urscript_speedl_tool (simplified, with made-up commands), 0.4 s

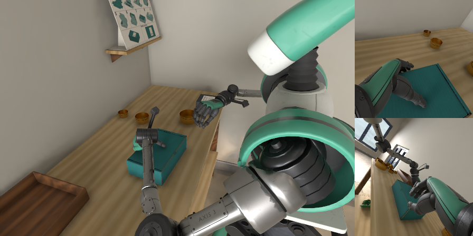R 102 489 737, -49 78 -39, -61 -62 -49, 16, tips 15 31 124, 21 62 126, 4 63 125, -13 63 122, -28 65 109. L -118 553 690, 39 77 50, 88 -16 -45, 96, tips 16 11 123, 21 -105 124, 4 -106 125, -12 -106 122, -25 -97 105. Base. Camera 628, -1 52 85, 100 1 0

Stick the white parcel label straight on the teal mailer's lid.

right: speedl(in_tool([-0.002, 0.000, -0.001, -0.01, -0.01, 0.00]), a=5)
right: rq_move(213)
right: set_thumb([0.000, 0.000, 0.000])
right: set_index([0.000, 0.000, 0.000])
right: set_middle([0.000, 0.000, 0.000])
right: set_ring([0.000, 0.000, 0.000])
right: set_little([0.000, 0.000, 0.000])
left: speedl(in_tool([0.009, -0.007, -0.007, -0.06, 0.00, -0.07]), a=5)
left: rq_move(0)
left: set_thumb([-0.001, 0.005, -0.002])
left: set_index([0.000, 0.000, 0.000])
left: set_middle([0.000, 0.000, 0.000])
left: set_ring([0.000, 0.000, 0.000])
left: set_little([0.000, 0.000, 0.000])
set_base([0.000, 0.000, 0.000])
